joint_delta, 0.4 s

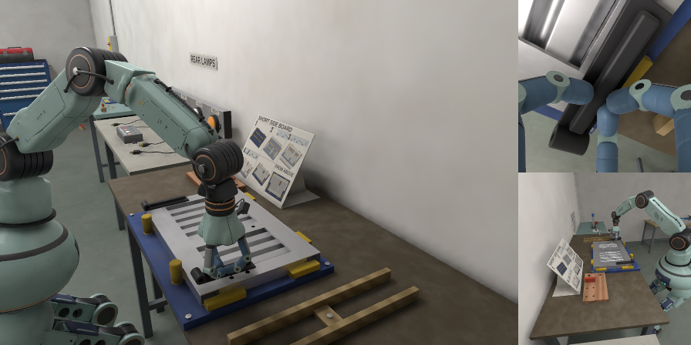R joints 72 44 74 12 59 25, 172 -576 850, 0 1 -100, -22 -97 -1, 9, tips 0 -19 133, 6 7 131, -6 7 131. Torso joints 181. Base. Camera -241 -1129 1347, 64 68 -37, 72 -69 -1

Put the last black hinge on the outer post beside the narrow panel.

R499468556508434499491t500509495i497492495m505492494 B500500500
